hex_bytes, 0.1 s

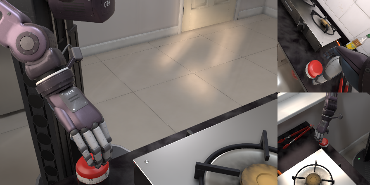R -88 391 422, 1 100 0, 77 0 -64, 74, tips 13 -4 105, 18 82 106, 3 83 106, -10 83 102, -24 83 88. Camera 491, 0 55 84, 100 0 0

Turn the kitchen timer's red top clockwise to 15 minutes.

7FE7FF8948008008002998017ED7F87FF7F07FD8007DE8008007DB8008017E9810
